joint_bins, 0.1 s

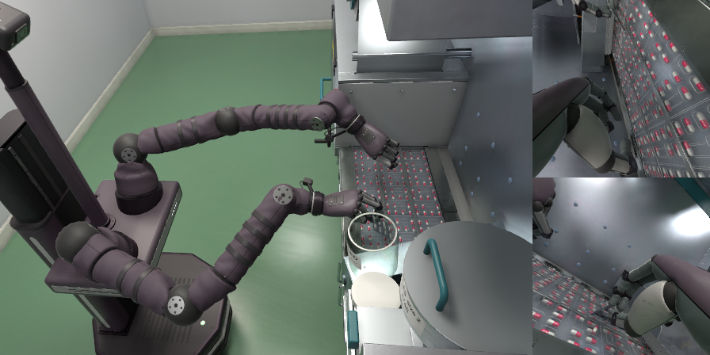R joints 30 90 101 84 11 -60 -124, 853 -64 1004, 73 -1 -68, 68 -5 73, 1, tips 16 34 139, 24 49 140, 7 50 140, -9 36 57, -22 35 52. L joints 19 77 90 51 -99 50 -59, 927 168 1011, 70 24 -67, -32 95 0, 15, tips 15 -20 121, 16 -65 123, 7 -35 80, -9 -32 71, -22 -32 63. Torso joints 446. Camera 707 -741 1822, -14 70 -70, 99 11 -9

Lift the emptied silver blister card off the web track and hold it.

128 128 128 128 128 128 128 0 128 128 128 128 128 128 128 128 128 128 128 128 128 128 128 128 128 128 128 128 128 128 34 128 128 128 128 128 128 128 128 128 128 128 128 128 128 128 128
